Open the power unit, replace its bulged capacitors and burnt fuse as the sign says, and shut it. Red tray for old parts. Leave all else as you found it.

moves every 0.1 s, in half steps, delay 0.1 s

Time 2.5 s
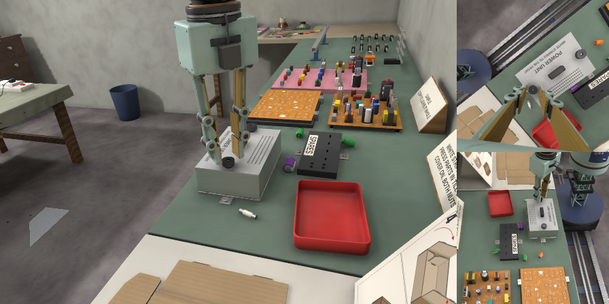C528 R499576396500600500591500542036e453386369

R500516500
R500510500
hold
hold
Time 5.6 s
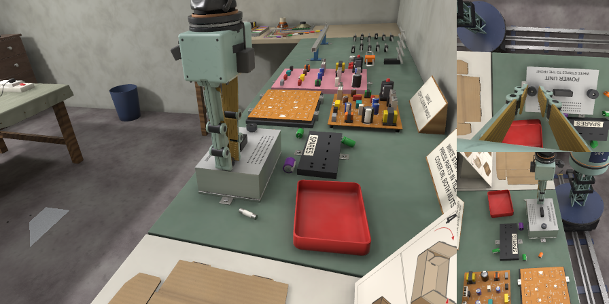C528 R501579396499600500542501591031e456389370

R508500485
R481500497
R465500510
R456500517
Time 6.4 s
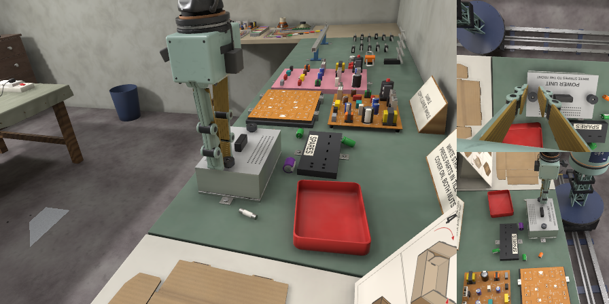C528 R495579398501600501542499591030e453387372

R535500490
R546500484
R546500482
R526500484
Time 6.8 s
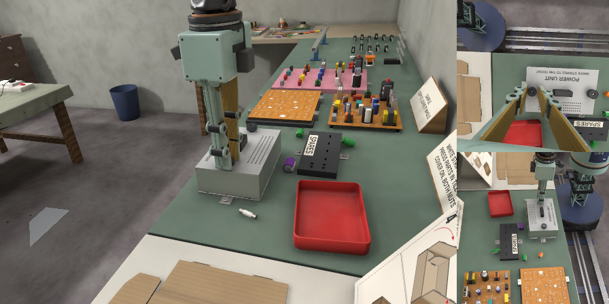C528 R501579396499600500542501591030e456389370

R504500485
R479500495
R465500510
R456500517
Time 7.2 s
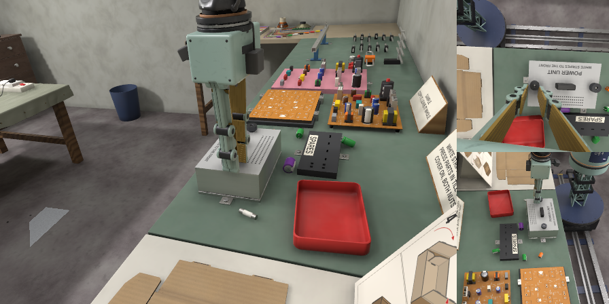C528 R503579394500600501542499591030e457389368

R456500517
R475500518
R496502515
R521502503
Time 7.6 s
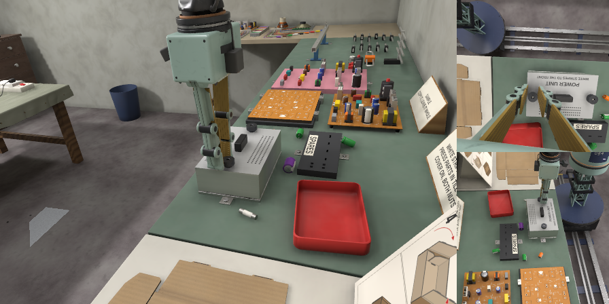C528 R495579398501600500542499591030e453387372

R535500490
R546500484
R544500483
R526500484
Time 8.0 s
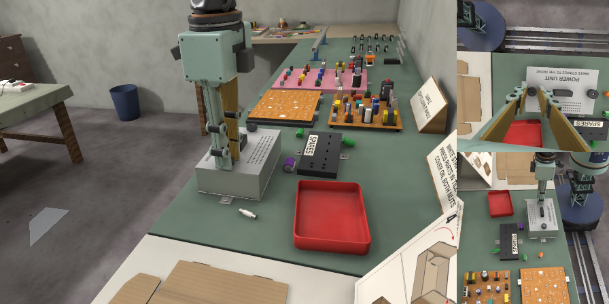C528 R501579396499600500542501591031e456389370

R506500485
R481500497
R465500510
R454500518
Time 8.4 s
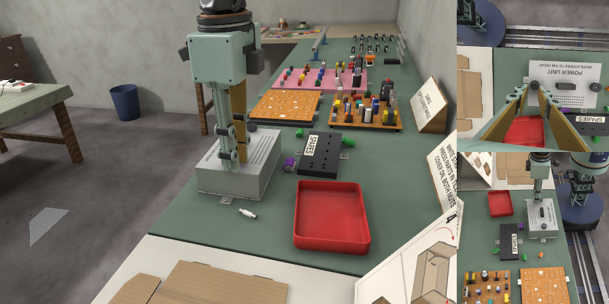C528 R503579394500600501542499591030e457389368

R456500517
R473500519
R494500515
R523500502
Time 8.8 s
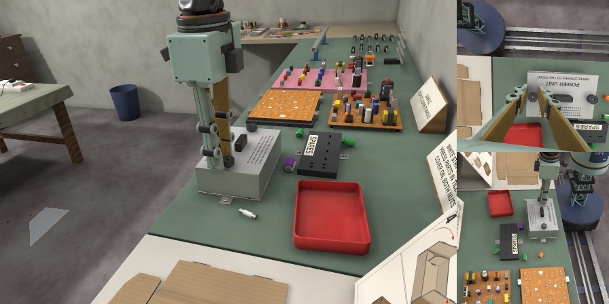C528 R495579398501600500542500591030e453387372

R537502490
R546500484
R544500485
R526500484
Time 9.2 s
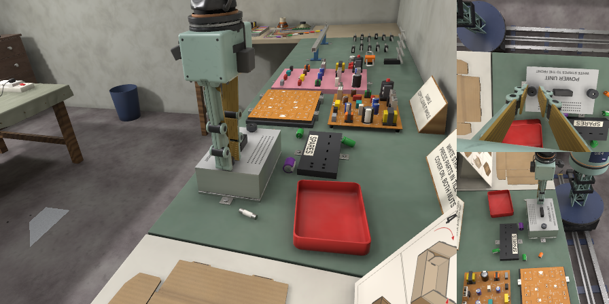C528 R501579396499600500542501591030e456389370

R506502485
R481500495
R465500510
R454500518
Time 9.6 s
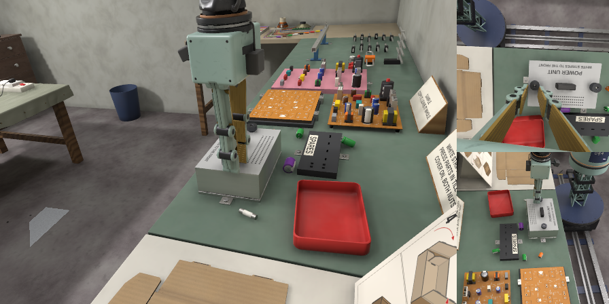C528 R503579394500600501542499591030e457389368

R456500517
R475498518
R494500515
R521500505
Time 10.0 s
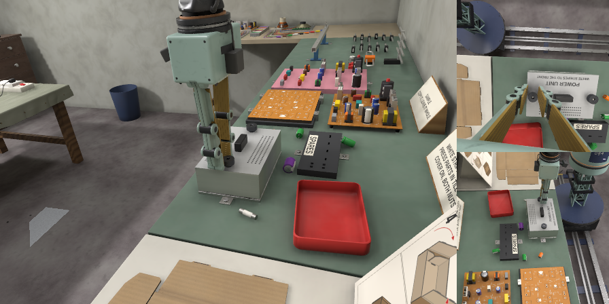C528 R495579398501600500542499591030e453387372

R535500490
R546500484
R544500483
R526500484
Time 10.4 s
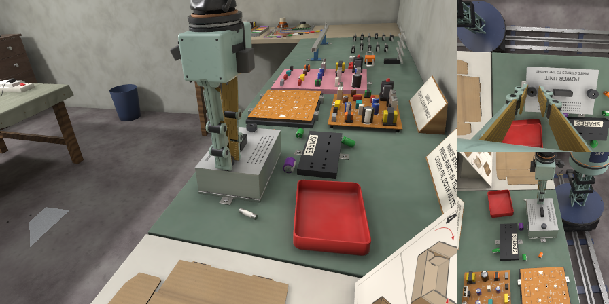C528 R501579396499600500542500591030e456389370

R506500485
R481500495
R465500510
R454500518
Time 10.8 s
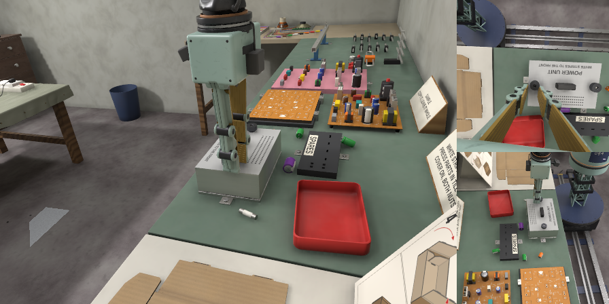C528 R503579394500600501542499591030e457389368

R456500515
R471500509
R484500503
R496500499
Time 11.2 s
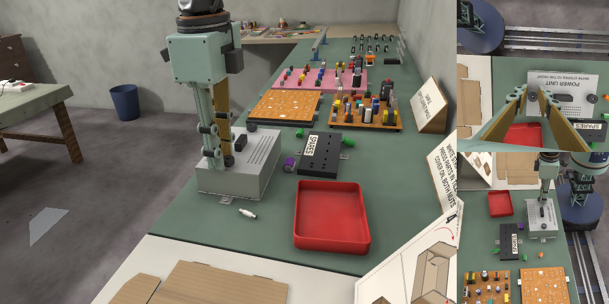C528 R495579397501600501542499591030e453387372

hold
hold
R503500506
R508500511
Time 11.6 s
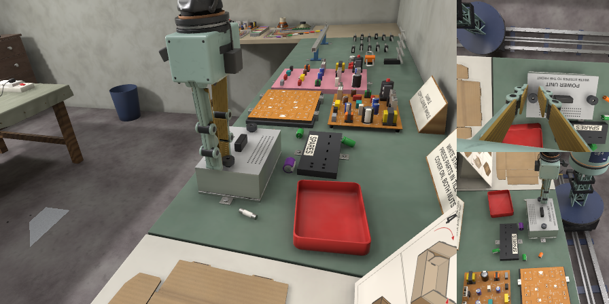C528 R495579397500600501542499591030e453387372

R523500504
R535500490
R546500484
R544500483
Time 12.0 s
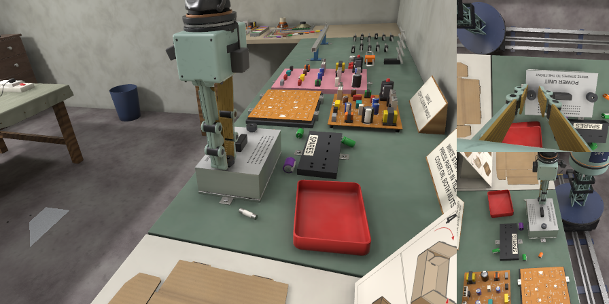C528 R498579397499600500542500591030e455389371

R526500484
R506500485
R479500497
R465500510
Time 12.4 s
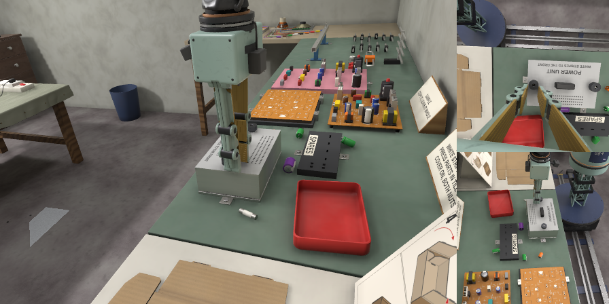C528 R504579394499600500542500591030e458389368

R454500518
R460500515
R489500506
R520500497
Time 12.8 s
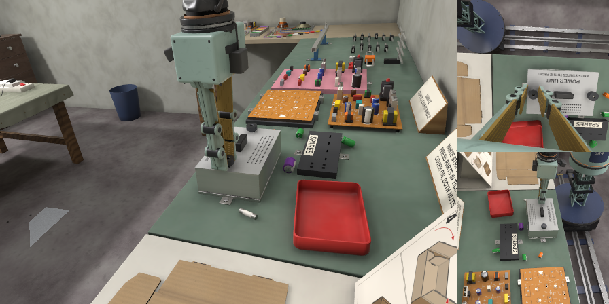C528 R497579397501600501542499591030e454387371

R527502493
hold
hold
hold
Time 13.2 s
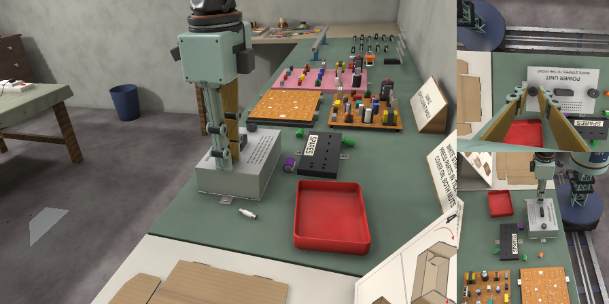C528 R500579396500600500542500591030e455389370

R500500500500498500485
hold
hold
hold
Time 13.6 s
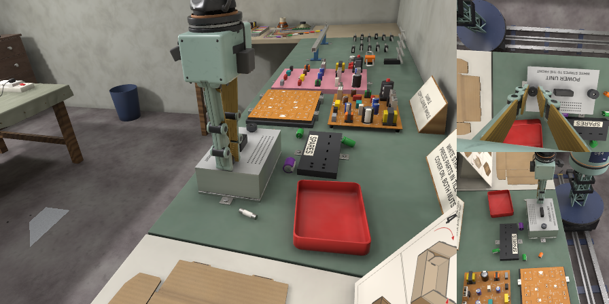C528 R500579396500600500541500591025e455389370

hold
hold
R500500500500496498500
R500498500500468498500
R500498502500436500500
